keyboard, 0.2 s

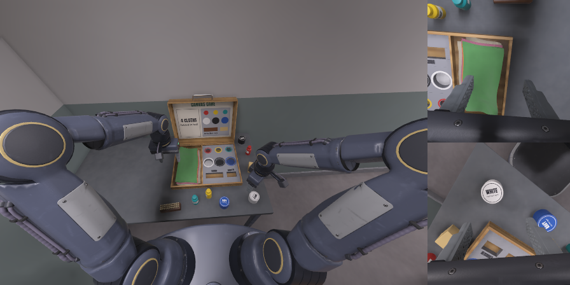R 186 608 285, 0 100 0, -71 0 -70, 74. L -203 548 376, -1 100 1, -100 -1 -5, 69. Base. Head -3 49. Camera 781, 0 75 66, 100 0 0

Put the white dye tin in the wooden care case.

R> d8 f20 s5 q6
